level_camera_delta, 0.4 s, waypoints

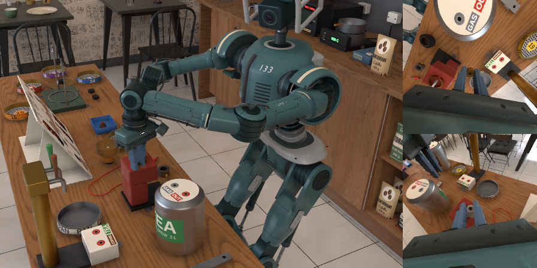R -210 698 1266, -25 58 -77, -95 1 32, 16. L -169 700 1083, -1 100 0, -64 0 -77, 17. Base. Camera 934, 1 49 87, 100 -1 0

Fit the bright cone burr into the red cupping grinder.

R524523467500498500484 L500500500500500500483 B500500500
